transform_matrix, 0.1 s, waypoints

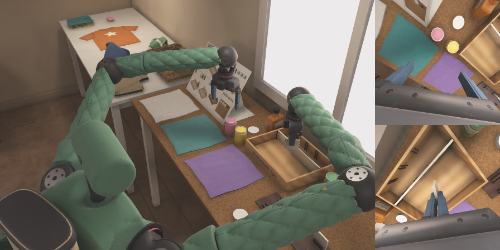R 839 -224 128, -1 0 -100, -85 -52 1, 5. L 797 82 230, 0 0 -100, 0 -100 0, 110. Base. Camera -282 -662 1057, 60 54 -59, 65 -76 -4
right matrix: 0.523 -0.852 -0.008 0.839 -0.852 -0.523 -0.004 -0.224 -0.001 0.008 -1.000 0.128; gripper: 0.005
left matrix: 1.000 0.000 -0.002 0.797 0.000 -1.000 0.003 0.082 -0.002 -0.003 -1.000 0.230; gripper: 0.110
base: 0.000 0.000 0.000

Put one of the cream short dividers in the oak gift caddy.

right matrix: 0.712 -0.702 0.002 0.893 -0.702 -0.712 -0.002 -0.203 0.003 0.000 -1.000 0.128; gripper: 0.000
left matrix: 1.000 -0.001 -0.001 0.797 -0.001 -1.000 0.002 0.082 -0.001 -0.002 -1.000 0.231
